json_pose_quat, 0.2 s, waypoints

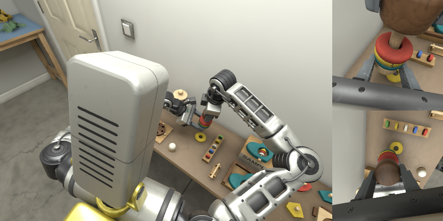R 456 -135 199, 21 4 -98, -96 -18 -21, 49. L 477 -122 96, 19 -81 -55, -97 -8 -22, 48. Base. Camera -24 -142 736, 60 24 -77, 41 -91 3
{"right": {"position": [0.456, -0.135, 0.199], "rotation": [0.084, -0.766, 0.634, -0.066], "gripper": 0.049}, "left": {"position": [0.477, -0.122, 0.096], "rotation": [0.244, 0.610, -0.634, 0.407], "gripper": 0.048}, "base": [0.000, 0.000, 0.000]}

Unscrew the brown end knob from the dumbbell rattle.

{"right": {"position": [0.455, -0.136, 0.200], "rotation": [0.061, -0.895, 0.433, -0.083], "gripper": 0.031}, "left": {"rotation": [0.252, 0.589, -0.659, 0.394], "gripper": 0.030}}
